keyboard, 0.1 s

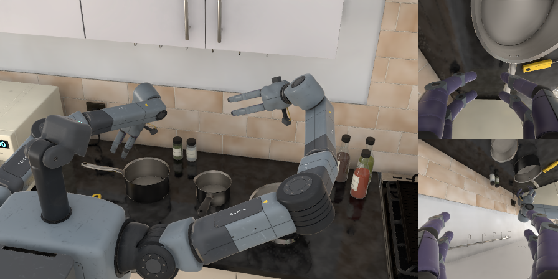R 151 818 1492, -44 50 74, -86 0 -51, 151, tips 22 -87 176, 22 87 176, -22 87 176, -22 -87 176. L -342 1130 1677, -43 90 9, -20 0 -98, 47, tips 22 33 176, 22 -33 176, -22 -33 176, -22 33 176. Camera 1274, 0 55 84, 100 0 0

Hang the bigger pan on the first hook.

-
